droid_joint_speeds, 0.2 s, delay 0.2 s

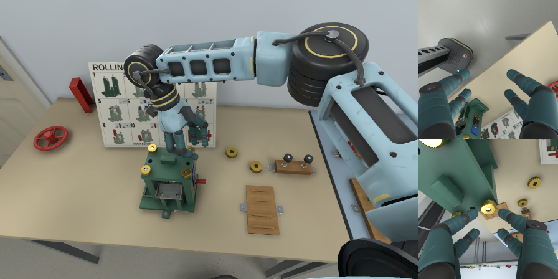R joints 98 11 -105 76 -70 103 -70, 436 -68 1061, -32 -29 -90, 69 -73 -1, 30, tips 18 -23 131, 19 23 131, -19 23 131, -19 -23 131. L joints 120 99 -104 125 -84 105 58, 335 399 1128, -1 -1 -100, 87 50 -1, 56, tips 19 36 131, 19 -36 131, -19 -36 131, -19 36 131. Torso joints 792. Base. Camera 127 -19 1486, 60 -17 -78, -28 -96 0

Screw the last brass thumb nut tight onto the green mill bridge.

[0.20, 0.21, -0.07, 0.81, -0.70, -0.39, -1.54, 0.73, 0.000, 0.000, 0.000, 0.000, 0.000, 0.000, 0.000, 0.000, 0.000, 0.000, 0.000, 0.000, 0.00, -0.01, 0.00, 0.00, 0.00, 0.00, 0.00, 0.49, 0.000, 0.000, 0.000, 0.000, 0.000, 0.000, 0.000, 0.000, 0.000, 0.000, 0.000, 0.000, 0.000, 0.000, 0.000, 0.00]
